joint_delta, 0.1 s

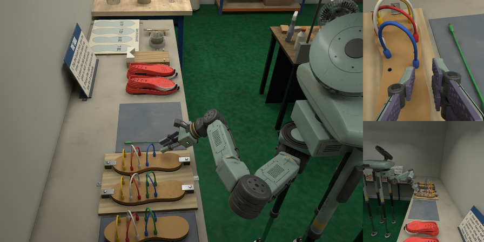R joints -50 107 80 140 -59 -76 91, 683 -157 84, 74 -16 -66, -20 -98 2, 24. Torso joints 603. Base. Camera 737 752 1027, -9 -74 -66, -99 10 3

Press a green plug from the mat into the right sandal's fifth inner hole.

R596506455358261430572501 T501 B500500500
